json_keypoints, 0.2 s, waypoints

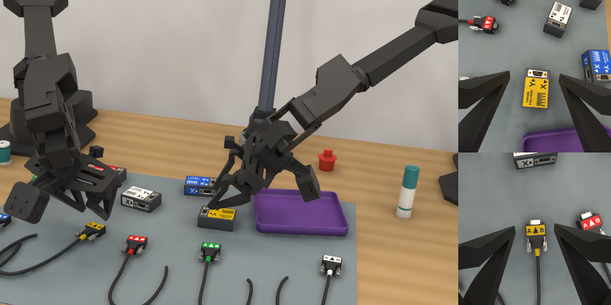R 404 -218 39, -39 13 -91, 32 95 0, 47. L 325 -33 57, 0 -62 -78, -100 -7 5, 59. Camera 1203 120 522, -91 -14 -40, -18 98 6
{"right": {"points": [451.7, -234.3, 148.4, 393.9, -250.0, 39.3, 415.1, -186.8, 39.2]}, "left": {"points": [324.7, 41.7, 151.4, 285.6, -35.8, 59.6, 364.2, -30.2, 55.4]}}

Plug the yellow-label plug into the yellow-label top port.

{"right": {"points": [457.5, -233.2, 134.7, 399.7, -248.9, 25.5, 421.1, -185.7, 25.5]}, "left": {"points": [320.1, 33.7, 133.3, 281.0, -43.4, 41.2, 359.9, -38.0, 37.2]}}
